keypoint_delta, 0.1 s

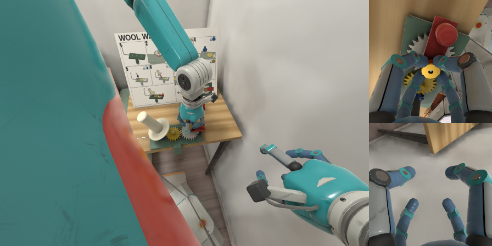R 187 252 77, 10 76 64, 78 -46 43, 56, tips 0 -35 123, 34 0 123, 0 34 123, -34 0 123. L 22 392 271, 0 100 -1, 96 0 -29, 18, tips 0 14 120, 13 0 121, 0 -18 121, -19 0 121. Base. Head 54 54. Camera 1207, 0 81 59, 100 0 0

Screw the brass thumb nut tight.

R499500500497502497504497501t500500500i500500500m500500500r500500500 L498499499486500504514500495t499473479i462497462m498544453r544498453 B500500500
